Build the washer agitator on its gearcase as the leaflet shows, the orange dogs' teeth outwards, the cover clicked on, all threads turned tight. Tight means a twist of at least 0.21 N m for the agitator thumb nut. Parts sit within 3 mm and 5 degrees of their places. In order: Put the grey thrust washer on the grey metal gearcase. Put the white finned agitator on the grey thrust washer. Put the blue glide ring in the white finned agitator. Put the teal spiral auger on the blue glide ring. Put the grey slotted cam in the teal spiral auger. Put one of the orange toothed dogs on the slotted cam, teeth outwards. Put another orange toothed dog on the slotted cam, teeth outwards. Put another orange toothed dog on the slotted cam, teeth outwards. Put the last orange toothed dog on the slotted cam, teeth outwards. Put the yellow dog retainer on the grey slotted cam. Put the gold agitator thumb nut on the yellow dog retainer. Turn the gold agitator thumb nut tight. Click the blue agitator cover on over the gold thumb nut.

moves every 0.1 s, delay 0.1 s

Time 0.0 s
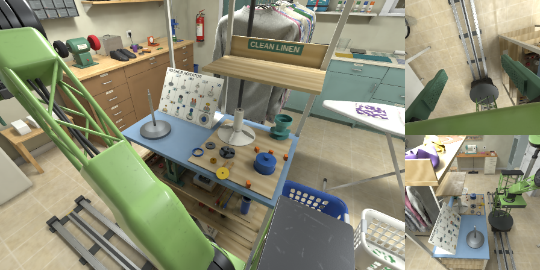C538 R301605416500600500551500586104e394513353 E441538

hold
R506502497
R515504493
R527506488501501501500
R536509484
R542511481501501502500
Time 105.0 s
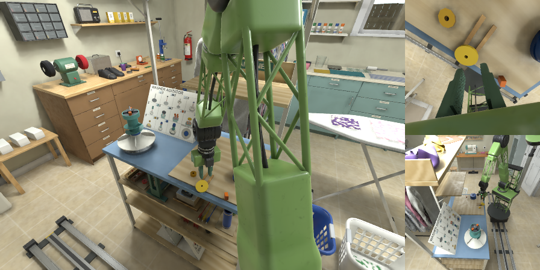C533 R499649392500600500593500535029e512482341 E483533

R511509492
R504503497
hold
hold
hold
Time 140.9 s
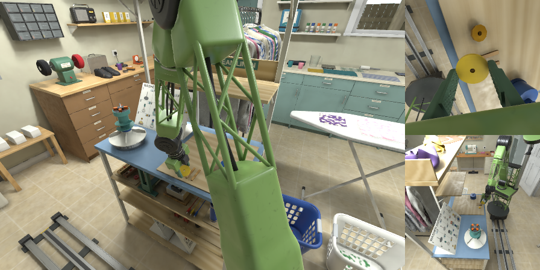C533 R472650408515595526544470584055e490488344 E483533

R469471528498501501500
R468471528498500502500
R468471528498500502500
R467472529498500502500
R467474529498500502500
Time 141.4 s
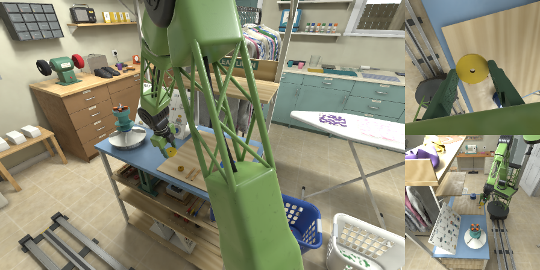C533 R455634423513597522546474585055e488488342 E483533

R467474530498501502500
R466475530497501502500
R465476530496500503500
R466477530496500503500
R466477530497500502500
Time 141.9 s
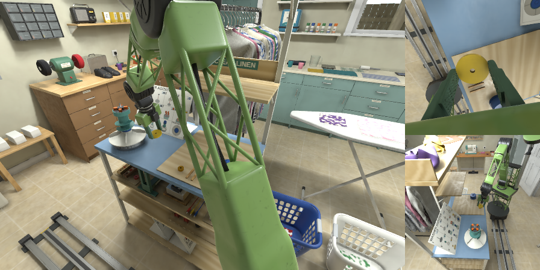C533 R437619439510598516547482586055e482493348 E483533

R465478530497501502500
R464479530497501503500
R464480531497500503500
R464481531496500502500
R463483532496501502500
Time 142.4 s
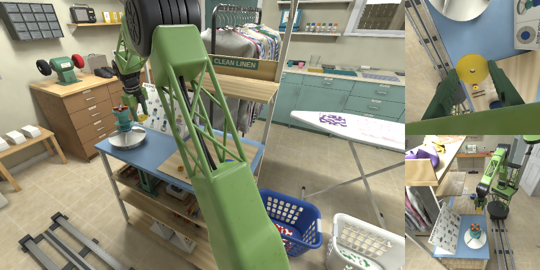C533 R417607456505599509549490587055e473503360 E483533

R462485532496501503500
R462487532497501503500
R462490533498501502500
R464495530498500502500
R466500528
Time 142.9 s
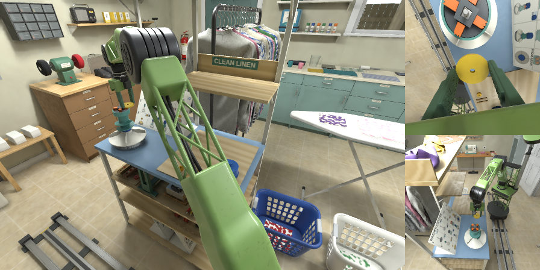C533 R396598473501600501550498587055e460523377 E483533

R471505524499501501500
R475509520
R484507513
R493505505
R499501501
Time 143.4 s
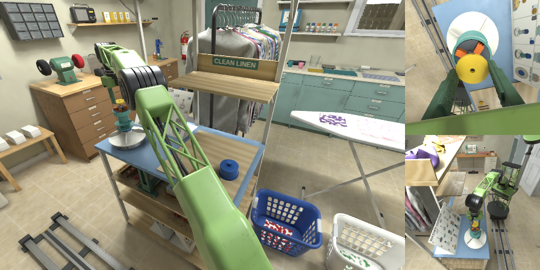C533 R382600484500600499550501586055e448547390 E483533

hold
hold
hold
hold
R500502500
